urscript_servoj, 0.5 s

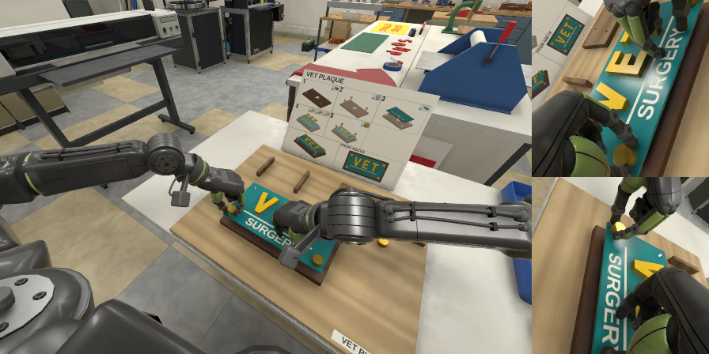R joints 92 17 -101 118 57 -54 52, 350 93 72, 1 0 -100, 49 87 0, 19, tips 15 23 125, 15 71 125, 6 44 75, -10 40 66, -21 39 60. L joints 65 83 -74 127 87 -49 -7, 374 255 73, 0 0 -100, -65 76 0, 4, tips 7 -31 125, 27 -56 125, 7 -44 70, -10 -42 63, -22 -41 56. Torso joints 407. Base. Camera 93 34 529, 66 29 -70, 40 -92 0
servoj([1.6016, 0.2951, -1.7695, 2.0604, 0.9958, -0.9352, 0.9145]) # right
rq_move(204) # right
set_thumb([0.015, 0.023, 0.125]) # right
set_index([0.015, 0.071, 0.125]) # right
set_middle([0.006, 0.044, 0.075]) # right
set_ring([-0.010, 0.040, 0.066]) # right
set_little([-0.021, 0.039, 0.060]) # right
servoj([1.1417, 1.4446, -1.2879, 2.2188, 1.5117, -0.8489, -0.1212]) # left
rq_move(245) # left
set_thumb([0.007, -0.031, 0.125]) # left
set_index([0.027, -0.056, 0.125]) # left
set_middle([0.007, -0.044, 0.070]) # left
set_ring([-0.010, -0.042, 0.063]) # left
set_little([-0.022, -0.041, 0.056]) # left
set_torso([0.407])
set_base([0.000, 0.000, 0.0000])

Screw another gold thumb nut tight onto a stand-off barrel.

servoj([1.5699, 0.2972, -1.7905, 2.0600, 0.9442, -0.9261, 0.9317]) # right
rq_move(209) # right
set_thumb([0.019, 0.025, 0.125]) # right
set_index([0.014, 0.072, 0.126]) # right
set_ring([-0.010, 0.040, 0.067]) # right
servoj([1.1435, 1.4414, -1.2863, 2.2139, 1.5157, -0.8495, -0.1256]) # left
rq_move(220) # left
set_thumb([0.010, -0.025, 0.124]) # left
set_index([0.022, -0.066, 0.126]) # left
set_middle([0.007, -0.044, 0.069]) # left
set_little([-0.021, -0.041, 0.055]) # left
set_base([0.000, 0.000, -0.0002])
